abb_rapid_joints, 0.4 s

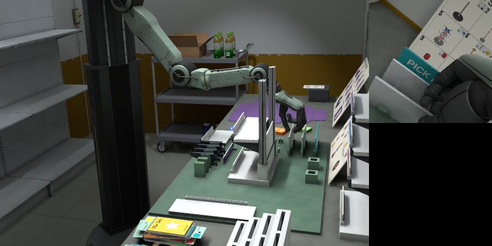R joints -30 33 67 4 -63 -8, 685 382 99, 0 0 -100, 81 59 0, 13, tips 20 40 149, 31 72 150, 8 72 150, -14 48 80. Torso joints 717. Base. Camera 1916 -996 705, -79 54 -30, 58 81 -5
MoveAbsJ [-29.6,32.8,66.5,4.5,-62.5,-7.6], vmax, fine, tool0;
g_MoveTo 13.0;
Set_thumb [19.5,39.9,148.9];
Set_index [30.8,72.3,149.6];
Set_middle [7.8,71.8,149.8];
Set_ring [-13.5,48.4,79.5];
Set_torso [717.1];
Set_base [0.0,0.0,0.0];

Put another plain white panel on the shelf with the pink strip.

MoveAbsJ [-29.6,32.8,65.6,4.5,-61.5,-7.6], vmax, fine, tool0;
g_MoveTo 1.3;
Set_thumb [19.6,47.4,149.0];
Set_index [30.8,68.3,149.6];
Set_middle [7.8,65.8,149.8];
Set_ring [-13.5,48.4,79.6];
Set_base [0.1,0.0,0.0];
